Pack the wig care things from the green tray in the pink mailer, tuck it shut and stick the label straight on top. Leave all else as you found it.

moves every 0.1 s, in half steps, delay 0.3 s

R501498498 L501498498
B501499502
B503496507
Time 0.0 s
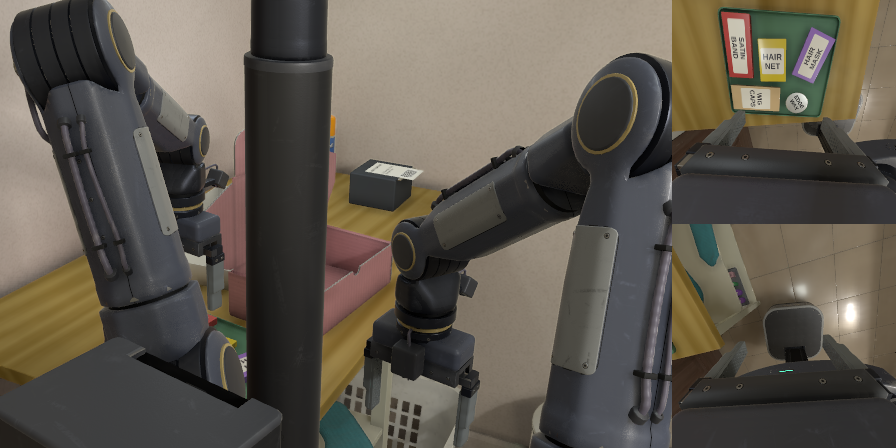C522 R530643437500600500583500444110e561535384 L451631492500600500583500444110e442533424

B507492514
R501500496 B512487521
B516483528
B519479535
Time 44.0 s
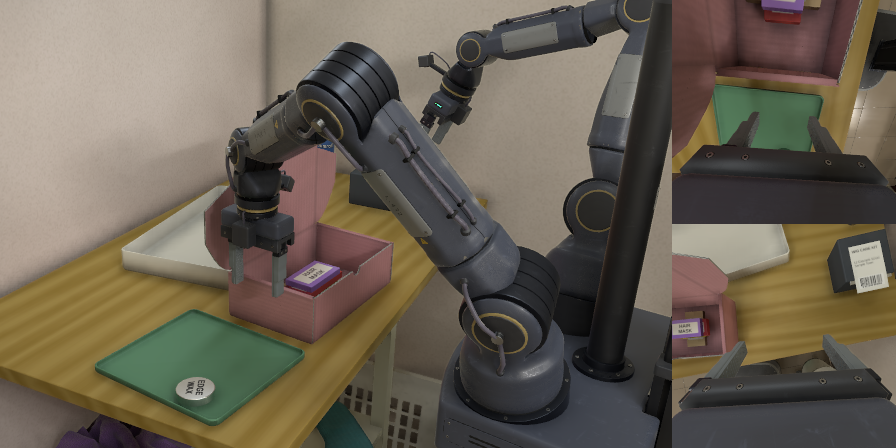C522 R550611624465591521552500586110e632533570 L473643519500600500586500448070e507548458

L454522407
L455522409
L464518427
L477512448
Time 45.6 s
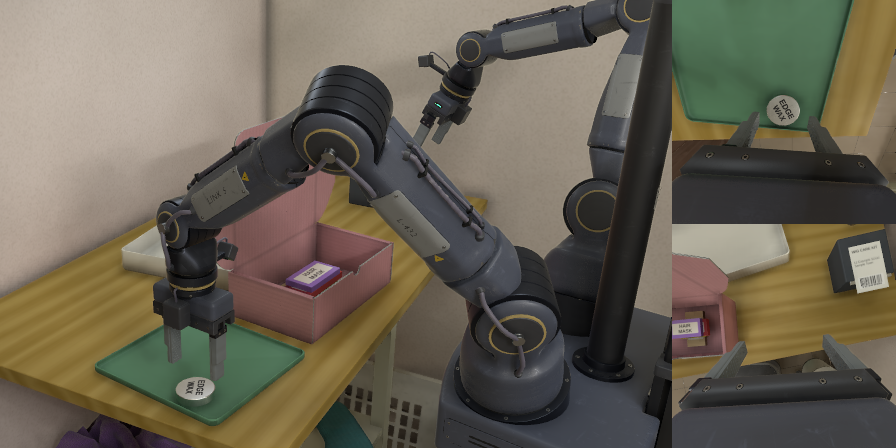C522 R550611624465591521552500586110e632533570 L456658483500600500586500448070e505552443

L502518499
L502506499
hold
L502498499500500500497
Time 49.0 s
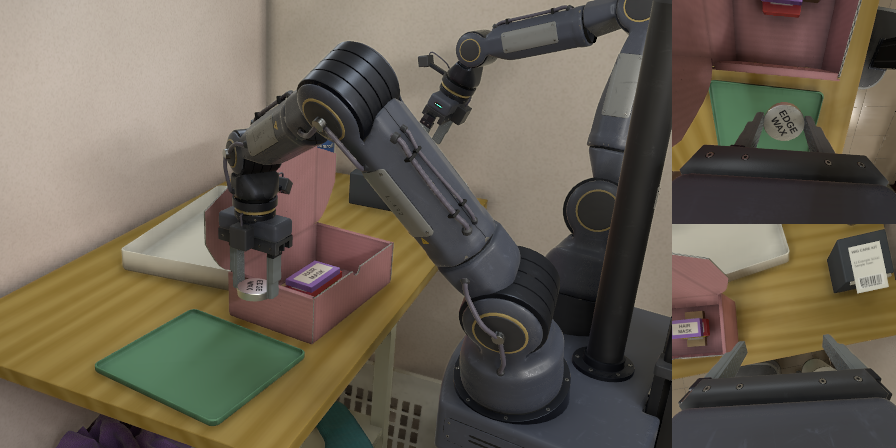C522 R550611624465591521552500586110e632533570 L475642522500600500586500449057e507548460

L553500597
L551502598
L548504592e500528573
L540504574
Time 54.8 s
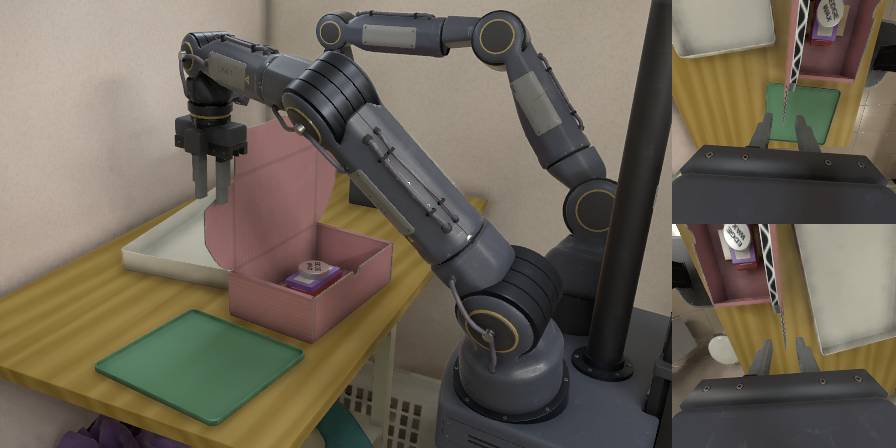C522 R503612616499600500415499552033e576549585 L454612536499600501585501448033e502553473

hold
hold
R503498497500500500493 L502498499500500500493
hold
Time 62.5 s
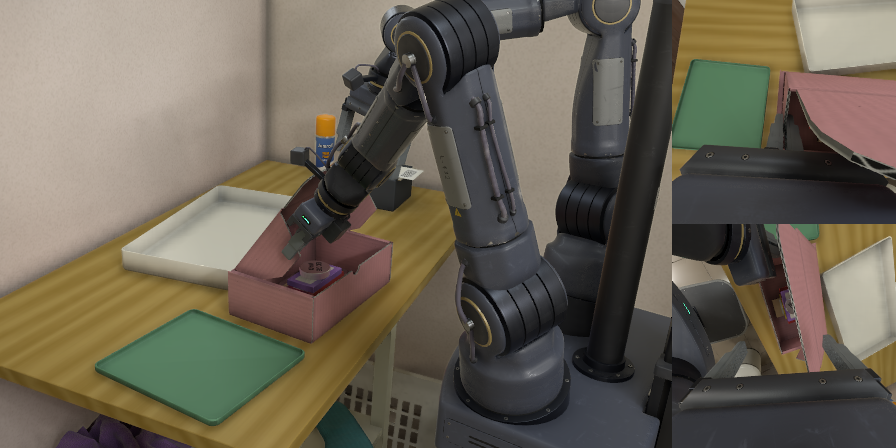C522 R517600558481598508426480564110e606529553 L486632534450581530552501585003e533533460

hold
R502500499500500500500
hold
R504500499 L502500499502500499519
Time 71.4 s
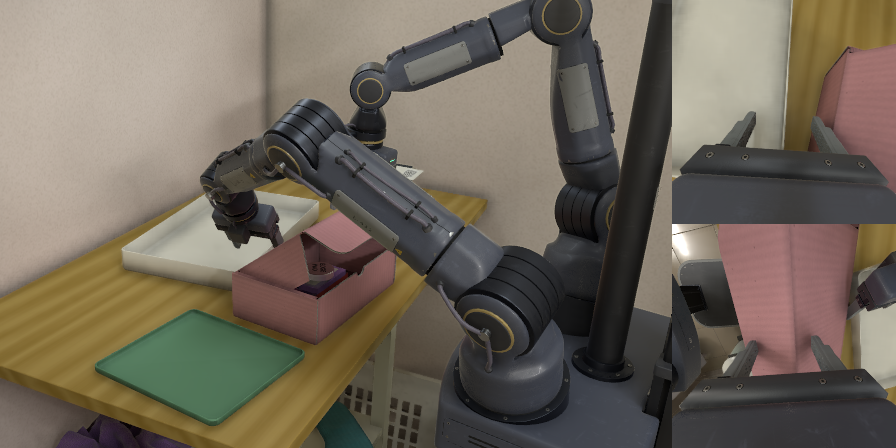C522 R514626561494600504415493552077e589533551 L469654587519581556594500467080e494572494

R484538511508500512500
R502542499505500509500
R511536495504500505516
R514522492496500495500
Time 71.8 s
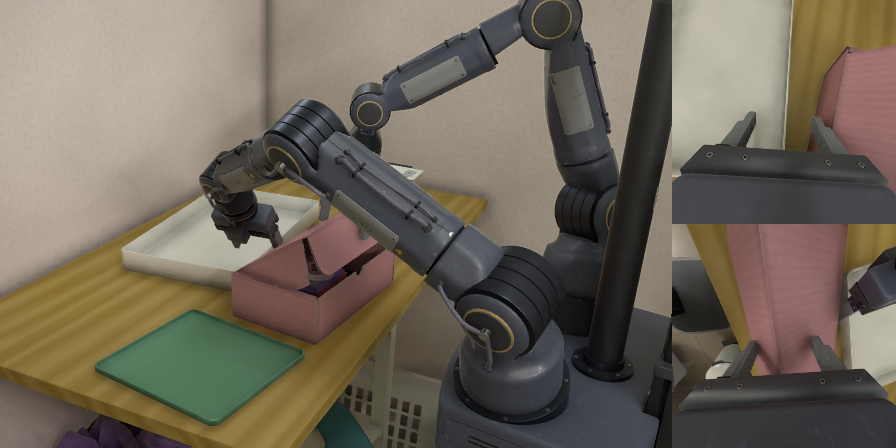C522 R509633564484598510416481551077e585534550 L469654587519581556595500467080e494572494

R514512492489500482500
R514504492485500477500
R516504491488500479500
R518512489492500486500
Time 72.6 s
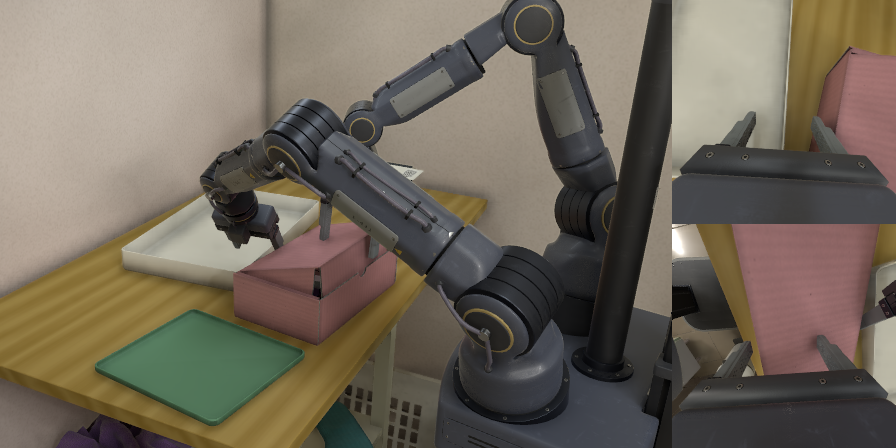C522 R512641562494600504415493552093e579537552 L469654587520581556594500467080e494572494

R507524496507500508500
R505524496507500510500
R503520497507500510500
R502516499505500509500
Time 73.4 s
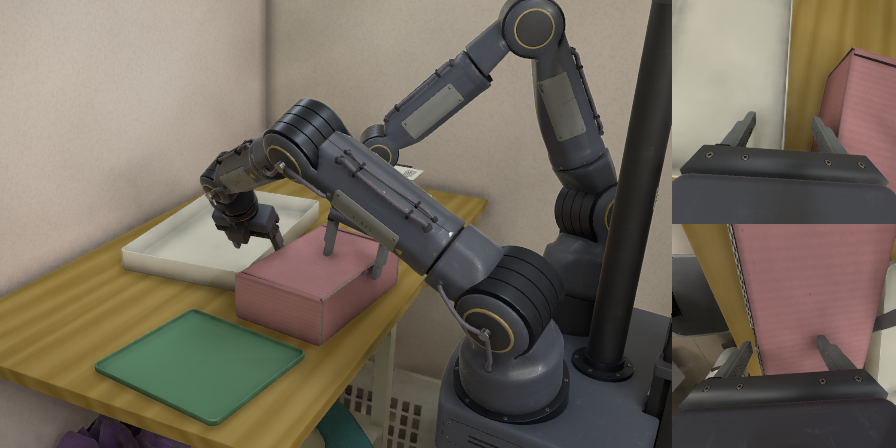C522 R514650561485598509416482551093e578537548 L469654587520581556594500467080e494572494

hold
hold
R504478499 L491472490
R505454503499500498460 L482446480498498501460
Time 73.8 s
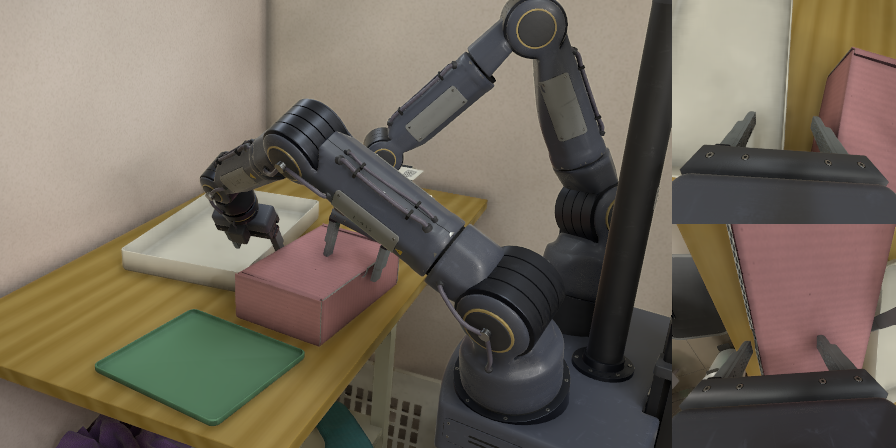C522 R513650561481598511417478551093e579537547 L469654587520581556594500467080e494572494

R513436523503500503460 L483438471496488499460
R525436551507500510460 L495446468491478496460
R537452577511500516500 L505460467486470496461
R542470594513500517460 L512470469482468495500
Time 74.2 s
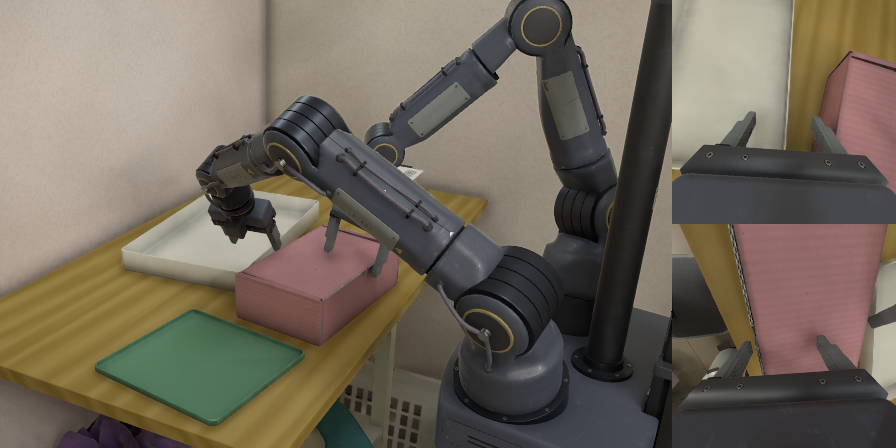C522 R514646561482598511417478551093e582535547 L467649585519581555595500468080e495570492

R546482601514500519460 L516476468481466493500
R547488605514502519471 L517476466481464493500
R547494599516502518500 L519476463482464495500
R545498599516500518500 L519476463482464495500
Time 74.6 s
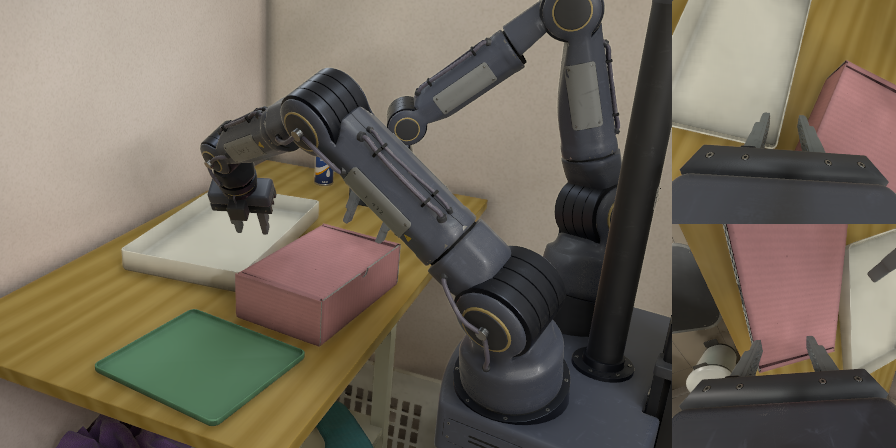C522 R520636575472595517419467549056e595531553 L467640579512585551599495486036e501559489

R546500601514500519500 L520476463482464495500
R546502603514502519500 L520478463481464493500
R542504596513502517500 L519478465484466494500
R541504590515502516500 L517478466484466494500
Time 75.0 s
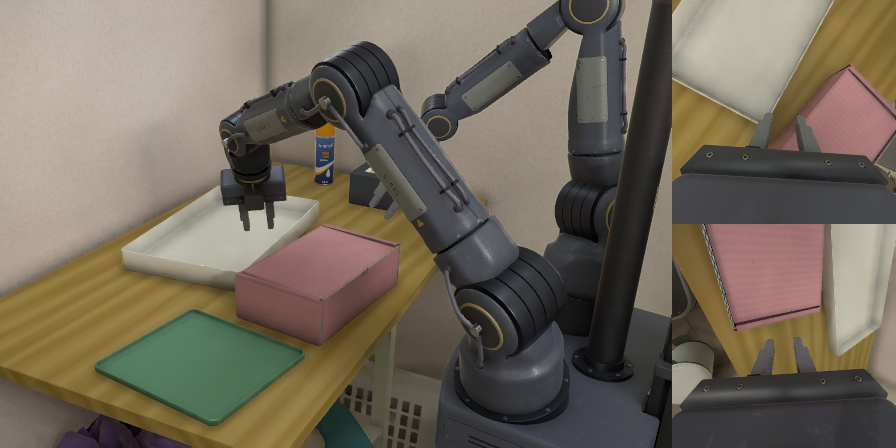C522 R529635597460588527425452545027e606530560 L470636572504591542599490513033e510551489

R539504584513500515500 L516480470484470494500
R535504577513500515500 L516482470486472496500
R535504577510502514500 L515482473486474496500
R537504583513502515500e513518546 L516480468486472496500
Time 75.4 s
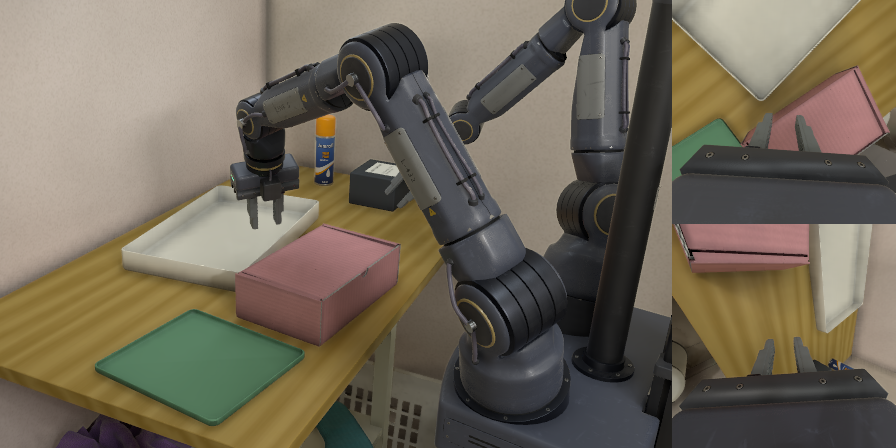C522 R537636617450579535432439541027e611531569 L474631565498595531592489538033e519545489

R545504597513502517500e505520546 L519478465484468494500
R548508601514500519500e496524551 L522476462481464493500
R548508603514500519500 L522476460481464493500
R548508601514500519500 L520474463482464495500
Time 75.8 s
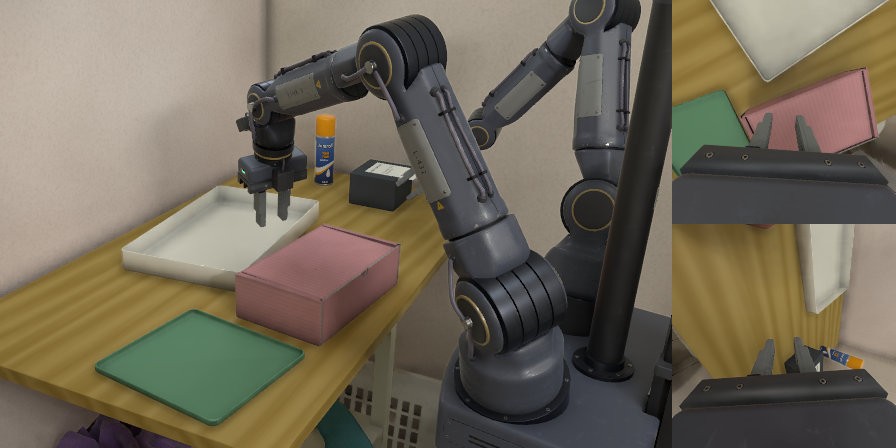C522 R544637634442570541439429536027e616535579 L477628559497598521582491557033e524541489

R547506599516500518500 L520476463484466494500
R548506601516502518500 L516480470486472496500
R545508597516502518500 L510488478491482496500
R545512597514502519500 L507494488495492497500
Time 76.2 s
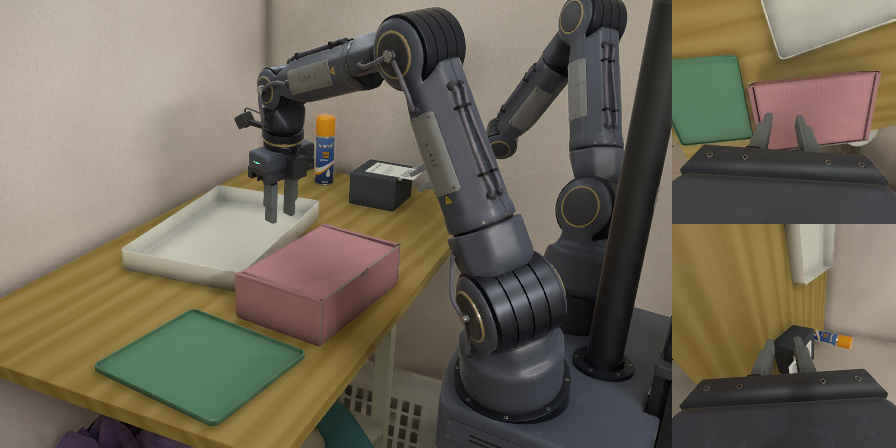C522 R552639655433558546449419529027e615540590 L482623552497600508564496577033e530539489

R541514592514502519500
R534514575513500515500 L501498498
R526512553509500510500 L499498498500500500500
R514504527
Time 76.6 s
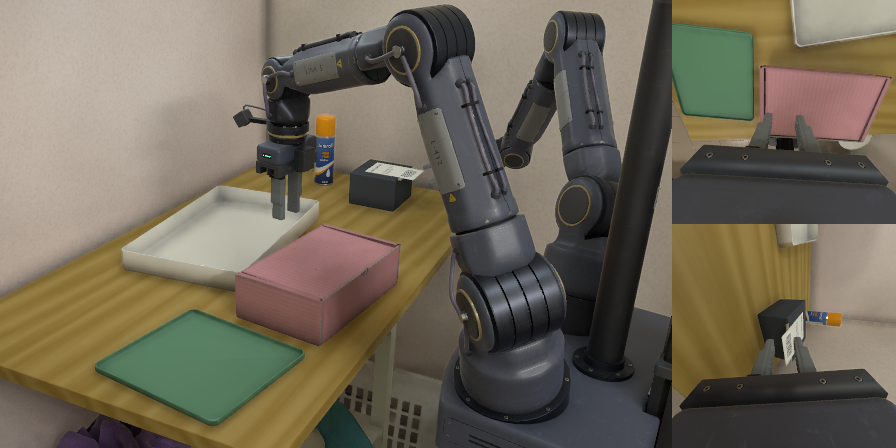C522 R561641676427543552461410520027e612550603 L484620547500600500552500585033e532538489

hold
hold
L501500498
hold
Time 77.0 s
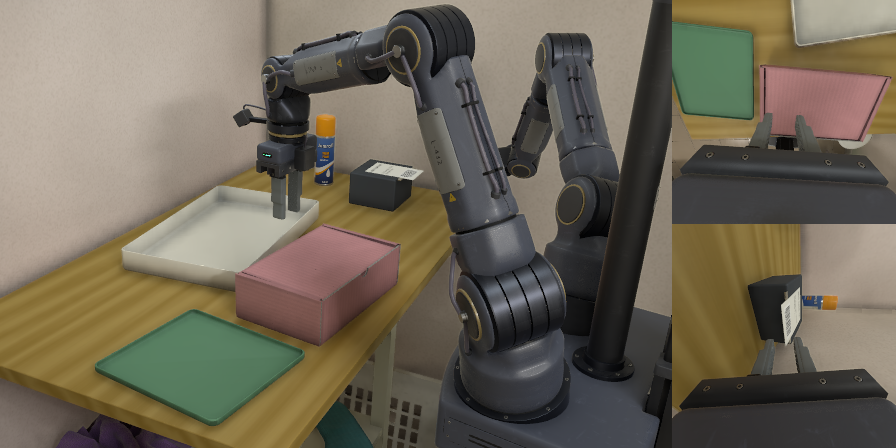C522 R567644689423534554468406515027e612560611 L484620547500600500552500585033e532538489

hold
hold
R499496496 L501498496
R499496496501500502500
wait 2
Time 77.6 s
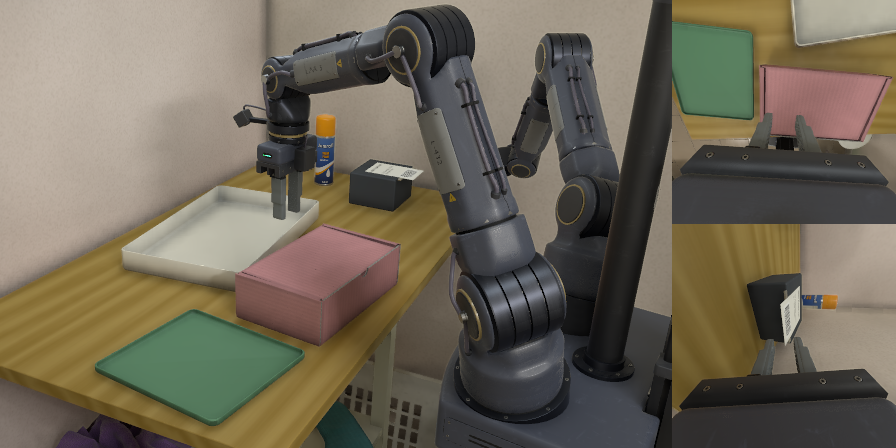C522 R567644689424534555468406515027e612560611 L484620547500600500552500585033e532538489

hold
R485508504
R468516511
R458516514
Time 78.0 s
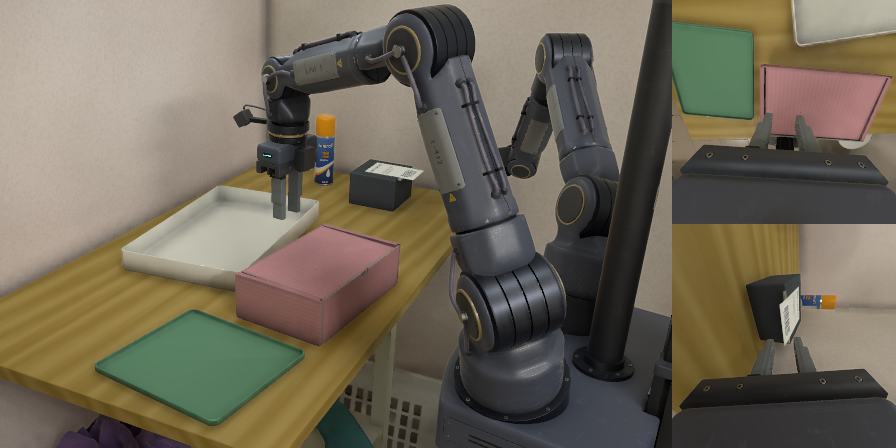C522 R567644689423534555469406515027e612560611 L484620547500600500552500585033e532538489

R462508513
R467502514
R472500510
R483498505
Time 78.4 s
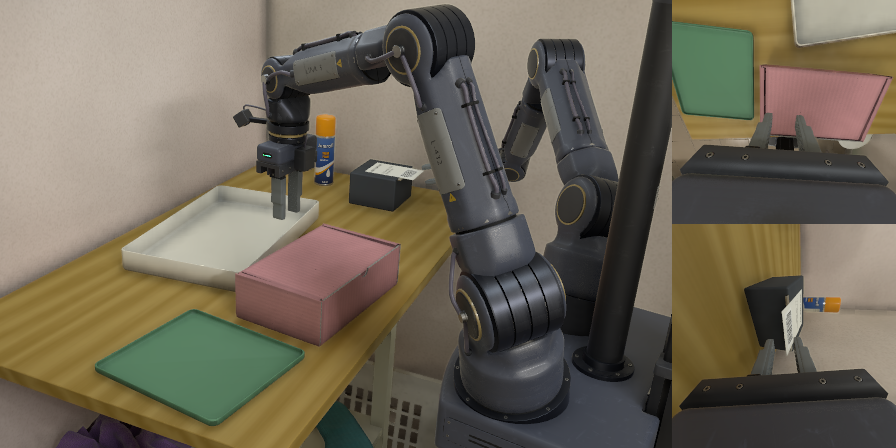C522 R560647691423534554469406515027e609563613 L484620547500600500552500585033e532538489

hold
hold
R501496498502500499473
hold
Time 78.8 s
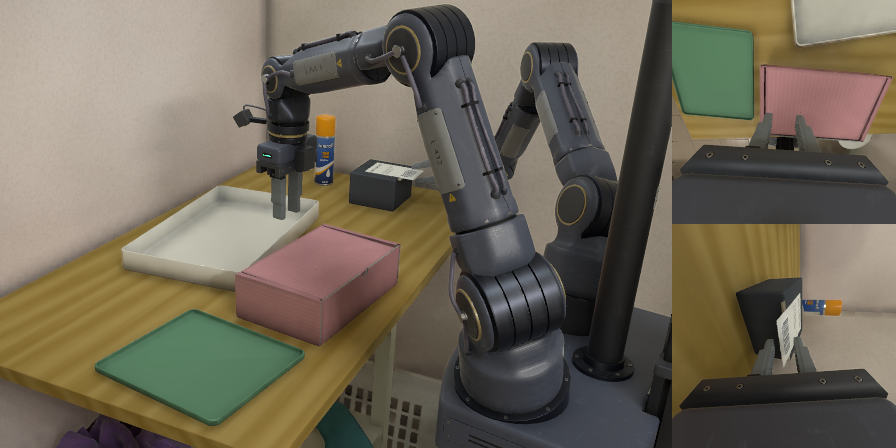C522 R555648693423534555469406515027e607565615 L484620547500600500552500585033e532538489

R501498498500500500500
hold
hold
hold
hold
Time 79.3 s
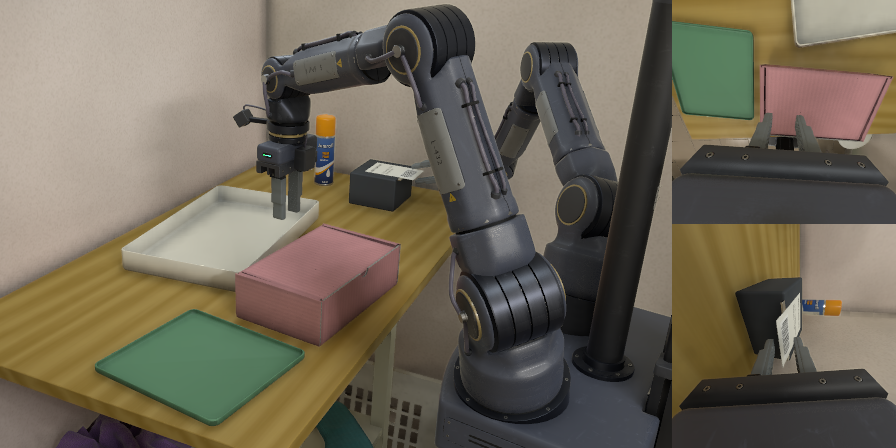C522 R555647693423534555469406514027e607565614 L484620547500600500552500585033e532538489

hold
L499500498
hold
hold
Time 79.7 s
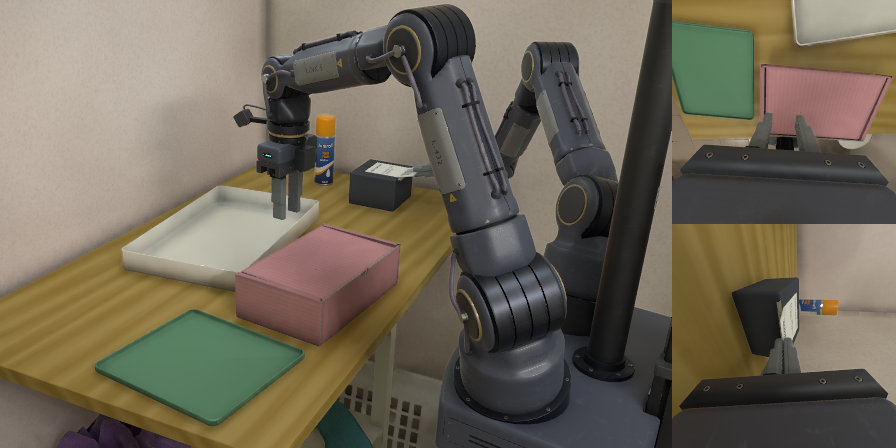C522 R555646694423532555470405514001e607565614 L484620547500600500552500585033e532538489

hold
R510484493
R516460485
R515440458
R499434432499502498500
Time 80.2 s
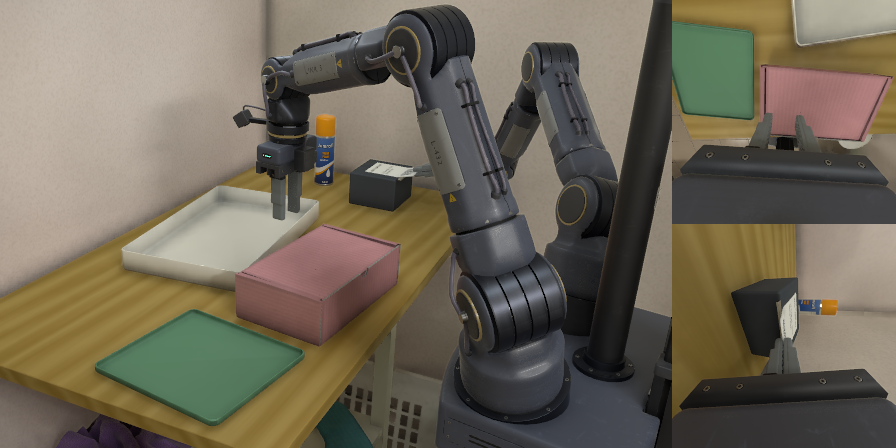C522 R555646694423531555471405514001e607565615 L484620547500600500552500585033e532538489

R476448411
R465464400
R459476393500502500500
R458480389
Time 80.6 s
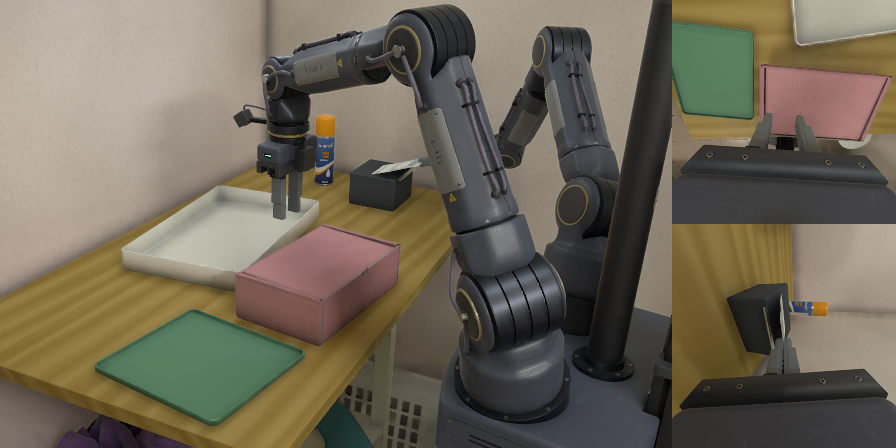C522 R557637687424533555469406515000e610555607 L484620547500600500552500585033e532538489

R458484391
R458486391500502500500
R458488391
R458488389500502500500
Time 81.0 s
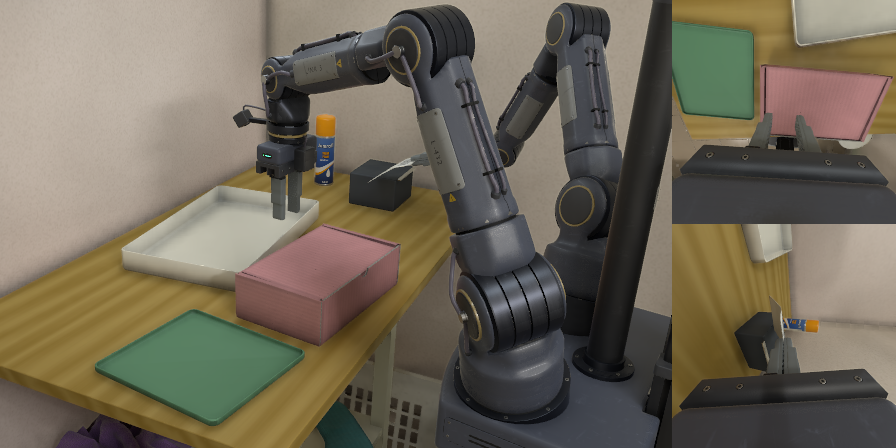C522 R549631666425534557469406515000e612544595 L484620547500600500552500585033e532538489

R458490389
R458490389500502500500
R458490391
R461492393500504500500
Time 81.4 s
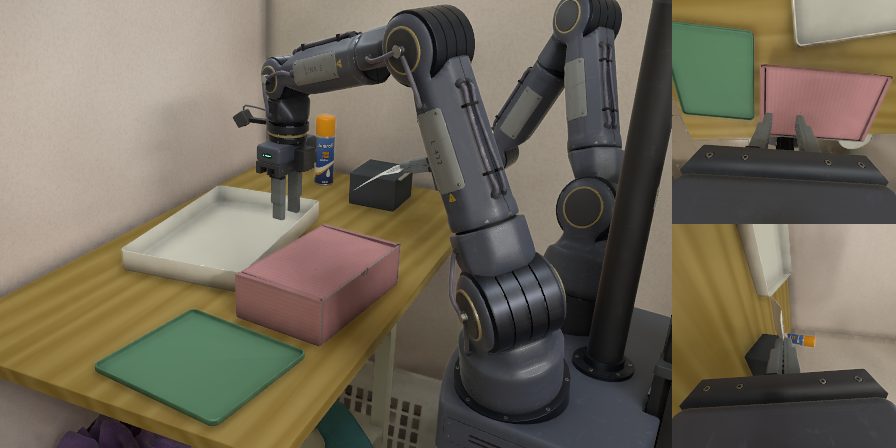C522 R541628643426534558470406516000e612539587 L484620547500600500552500585033e532538489

R461492393
R461492393
R460492391500502500500
R460494391500504500500
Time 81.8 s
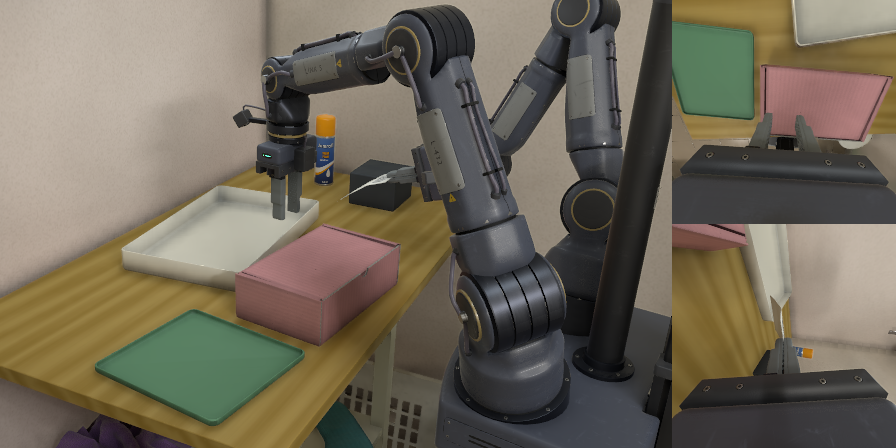C522 R533627621426534559470406516000e608536581 L484620547500600500552500585033e532538489

R460494389500504500500
R460496391
R460498391500504500500
R460500391
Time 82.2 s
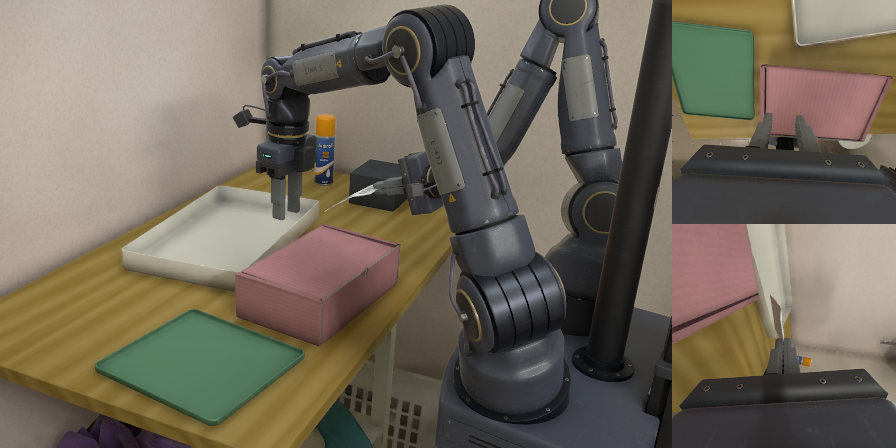C522 R525625598428534560470406517000e599535574 L484620547500600500552500585033e532538489

R461504393e433516442
R465510400499502502500e436520446
R470514417
R478516440500502500500
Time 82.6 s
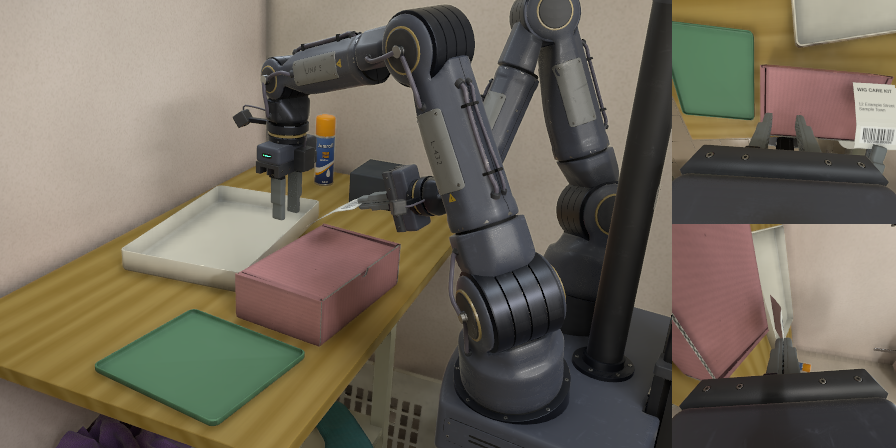C522 R516625576429534562470406517000e586535561 L484620547500600500552500585033e532538489

R491510467
hold
hold
hold
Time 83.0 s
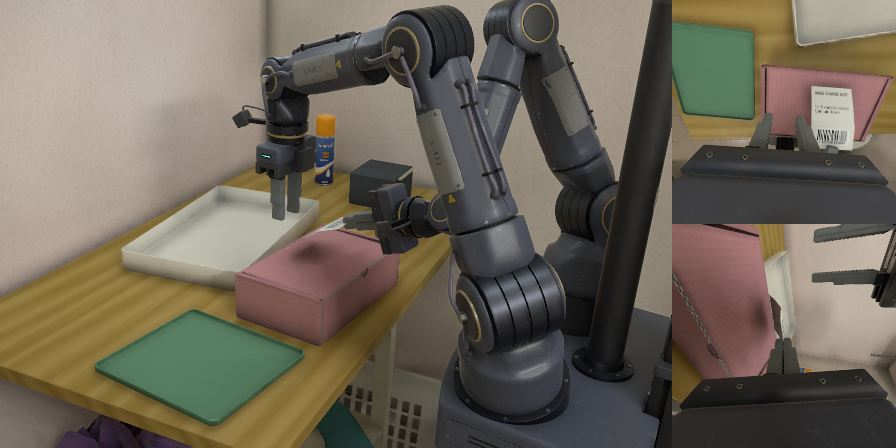C522 R510628558430534563471406518000e574539551 L484620547500600500552500585033e532538489

hold
hold
R502498501
R503498503
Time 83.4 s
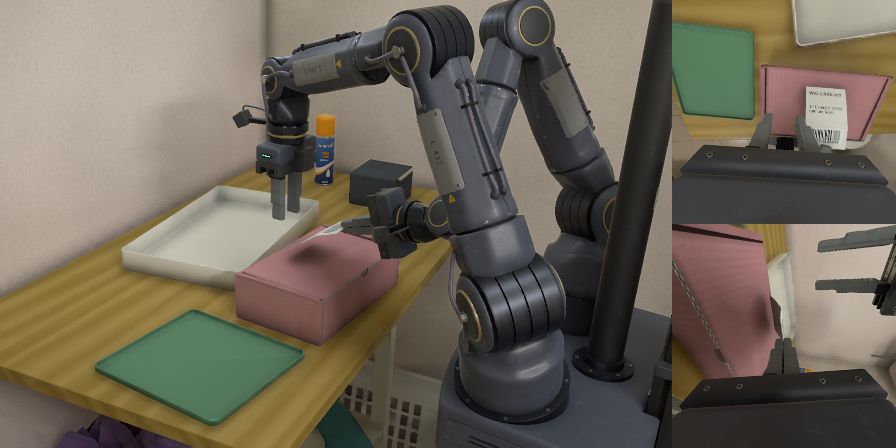C522 R510628557430534563470406518000e573540550 L484620547500600500552500585033e532538489

hold
hold
hold
R505520494 L507516519
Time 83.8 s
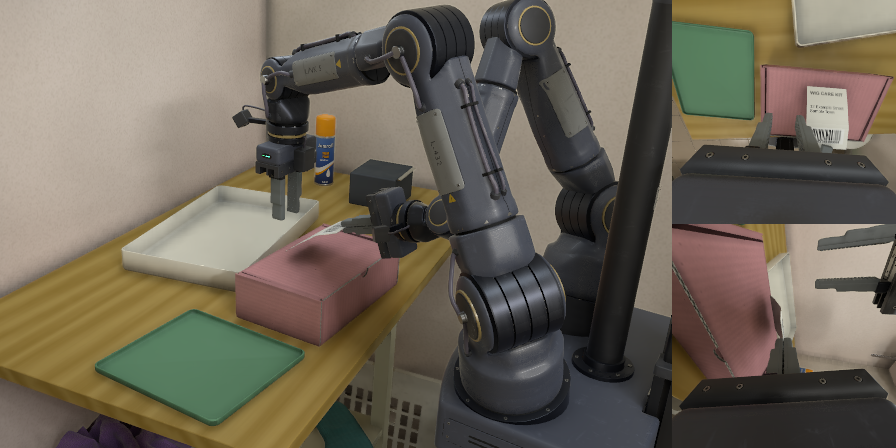C522 R510628558430534563470406518000e574540550 L484620547500600500552500585033e532538489

R508542491 L512536542
R510558491 L519556565
R508556493 L522566577
R507546494 L523572579
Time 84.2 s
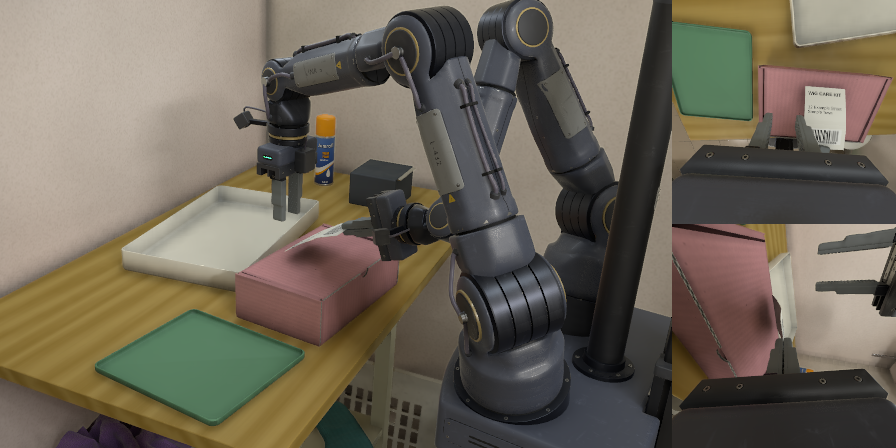C522 R510631557430534563471406518000e573540549 L485622549500600500552500585033e532538490

R505534496 L521572571
R504518499 L514564548
L507556525
L504542507
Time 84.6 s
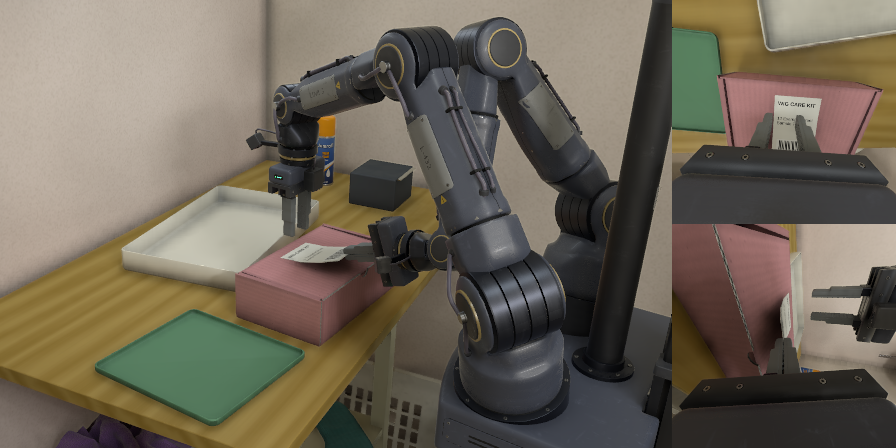C522 R511641556430534563471406518000e562547544 L488634563500600500552500585033e530546504

L502528499
L501512498
hold
hold
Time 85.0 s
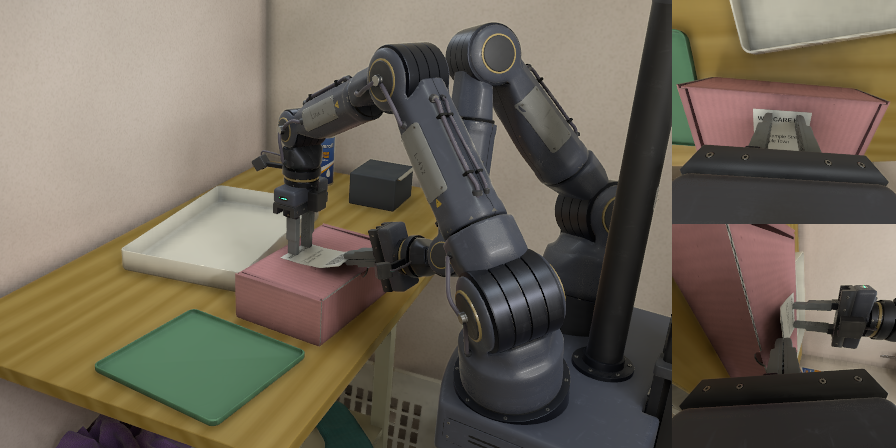C522 R512643556430534563471406518000e560549543 L490647570500600500552500585033e529553511

R502498499500500500510
R505498496500500500508 L499504498
R523496485497500497500
R544494473494500493500
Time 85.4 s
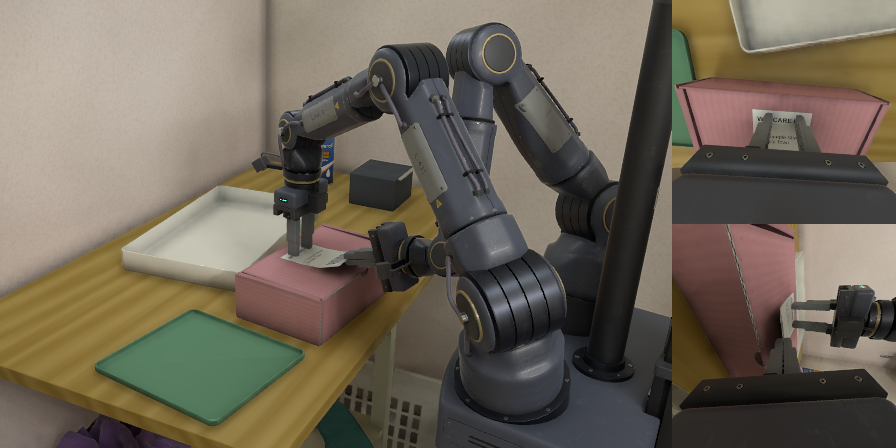C522 R512643556430534563470406518000e560549543 L490647570500600500552500585033e528553511

R556492465493500490500 L501504498
R555502465492500486500
R533532478488500479500e503498516
R510558493484500473500 L503504497
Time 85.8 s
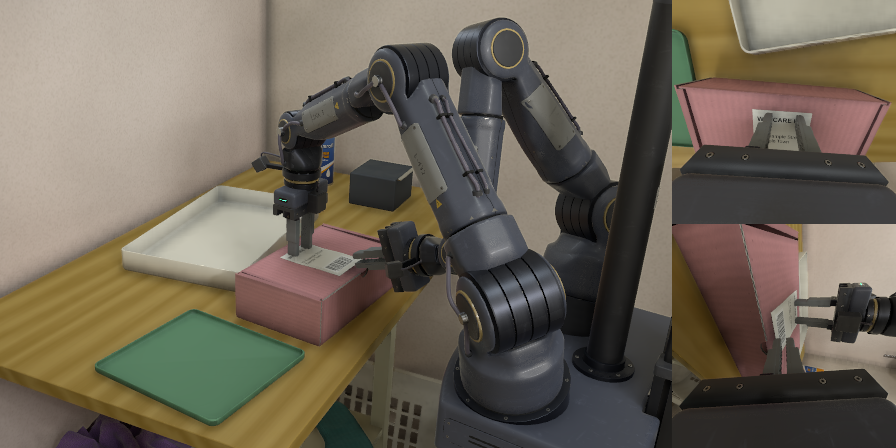C522 R517642553431537562468407520006e562547542 L489647570500600500552500585033e528553512

R495558506485500477500 L514504490e513494501
R492542507489500484500 L528504482
R495520504 L538506474
R498508501 L540506474
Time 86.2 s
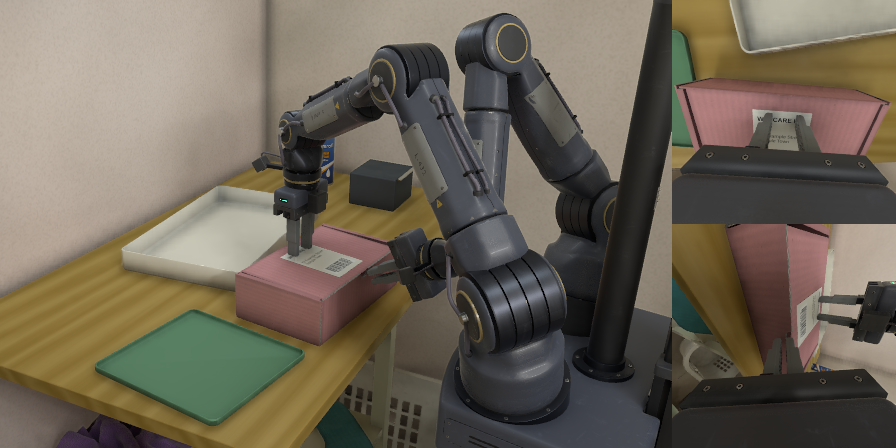C522 R523650549438553558454416528006e564546544 L489647570499600500552500585033e528553511

L540506474
L542504473
L540504474
L540504474
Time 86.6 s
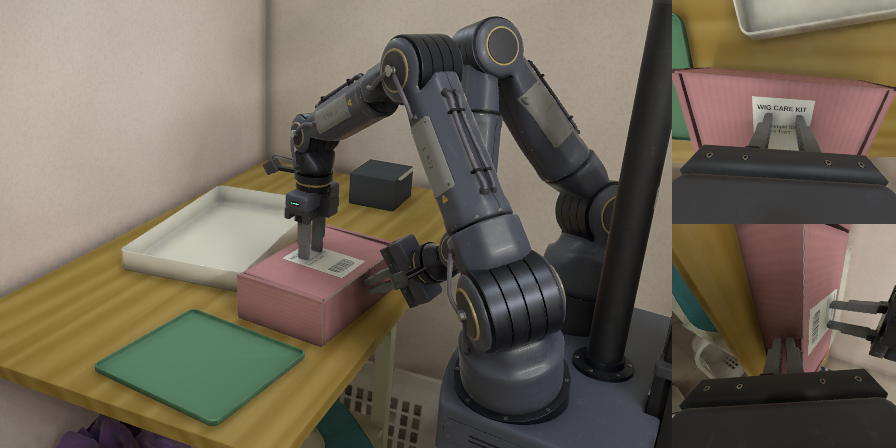C522 R522654550441558556450419530006e562548547 L495647566499600501552500585033e532549509

L538504474
L539504476
L539504476
L541504476
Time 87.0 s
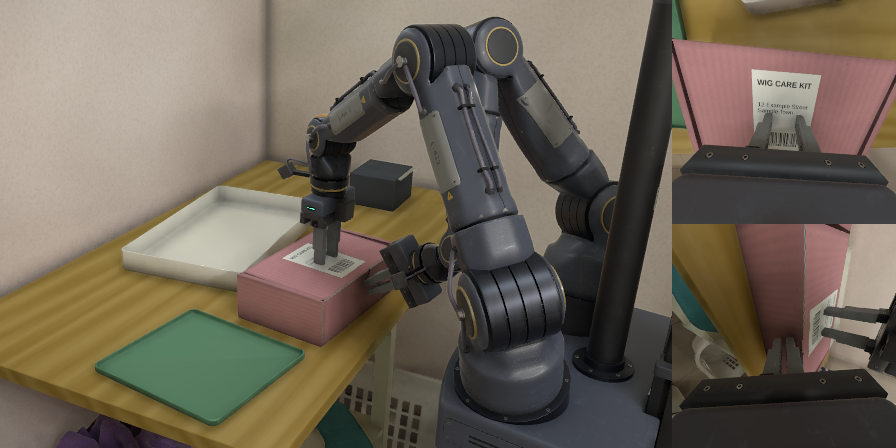C522 R522654550441558556450419530006e561548547 L502647562499600501552500585033e536545506

L538504474
L537504477
L528502482
L519502488
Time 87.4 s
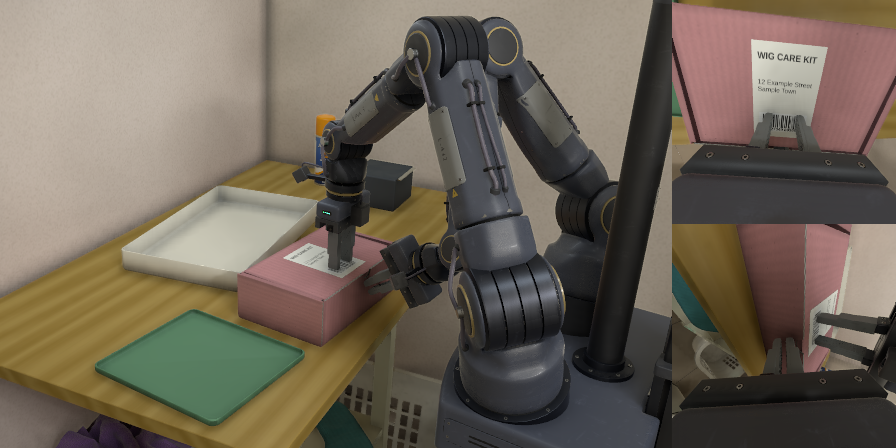C522 R522654550441558556450419530006e561548547 L509648558499600501552500585033e540542503

L512500492
L508496493
L505486496
L502478499
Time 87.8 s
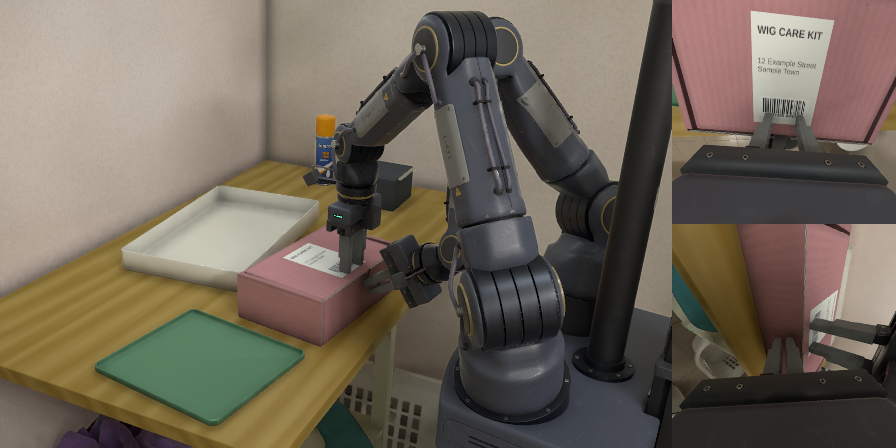C522 R522654550441558556450419531006e561548547 L513648555499600501552500585033e542540501

L500484500
hold
hold
L502498499
